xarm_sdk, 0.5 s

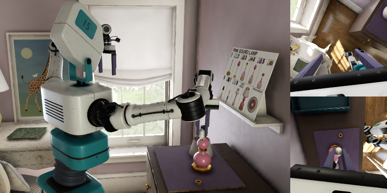R 445 -391 1092, 0 0 -100, -63 77 0, 25. L 438 313 1296, 0 0 -100, 0 -100 0, 128. Base. Camera -514 -1009 1544, 67 70 -25, 72 -70 0
right.set_servo_cartesian([444.7, -390.6, 1092.2, 179.9, 0.1, -140.7])
right.set_gripper_position(168)
left.set_servo_cartesian([437.7, 313.4, 1295.8, -180.0, 0.0, 0.0])
left.set_gripper_position(850)
base.move(0.0, 0.0, 0.0)

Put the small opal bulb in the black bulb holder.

right.set_servo_cartesian([497.5, -362.8, 1143.8, 180.0, 0.1, -121.4])
right.set_gripper_position(130)
left.set_servo_cartesian([437.6, 313.6, 1295.6, -180.0, 0.0, 0.0])
base.move(0.0, 0.1, 0.0)
